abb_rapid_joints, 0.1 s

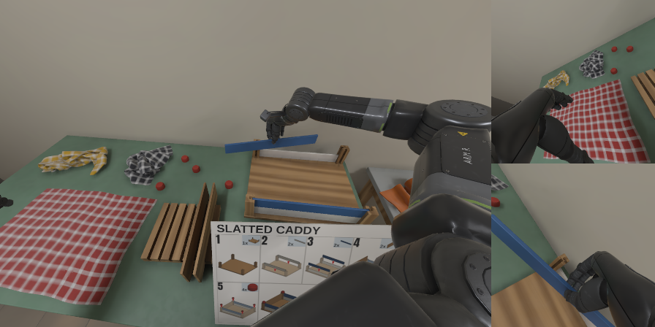R joints 96 66 -103 96 66 -53 45, 538 -374 191, 0 0 -100, 100 -9 0, 3, tips 15 37 124, 20 56 125, 4 54 125, -12 52 122, -27 52 109. L joints 77 82 -56 123 81 -76 31, 401 338 314, 0 0 -100, -98 17 0, 96, tips 15 12 123, 21 -106 124, 4 -106 125, -13 -107 122, -28 -104 102. Torso joints 394. Base. Head -25 45. Camera 65 -34 629, 64 -30 -71, -42 -91 0
T_ROB_R: MoveAbsJ [96.2,65.6,-103.3,96.1,66.3,-53.3,45.3], vmax, fine, tool0;
T_ROB_R: g_MoveTo 2.9;
T_ROB_R: Set_thumb [15.4,37.4,124.2];
T_ROB_R: Set_index [20.4,56.3,124.8];
T_ROB_R: Set_middle [4.3,54.3,124.9];
T_ROB_R: Set_ring [-12.2,51.5,122.5];
T_ROB_R: Set_little [-27.5,52.2,109.3];
T_ROB_L: MoveAbsJ [76.7,82.4,-56.5,122.9,80.7,-75.8,30.7], vmax, fine, tool0;
T_ROB_L: g_MoveTo 96.0;
T_ROB_L: Set_thumb [15.1,12.0,123.1];
T_ROB_L: Set_index [21.1,-105.7,124.2];
T_ROB_L: Set_middle [4.0,-106.2,125.3];
T_ROB_L: Set_ring [-12.5,-106.9,121.6];
T_ROB_L: Set_little [-28.1,-104.4,102.2];
Set_torso [394.2];
Set_base [0.0,0.0,0.0];
Set_head [-25.1,44.9];

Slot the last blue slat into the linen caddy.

T_ROB_R: MoveAbsJ [95.5,67.3,-102.7,93.5,65.8,-53.9,46.3], vmax, fine, tool0;
T_ROB_R: g_MoveTo 0.0;
T_ROB_R: Set_thumb [14.3,53.3,118.2];
T_ROB_R: Set_index [20.0,46.6,120.9];
T_ROB_R: Set_middle [4.1,48.9,122.3];
T_ROB_R: Set_ring [-11.7,48.7,121.4];
T_ROB_R: Set_little [-27.4,52.2,109.3];
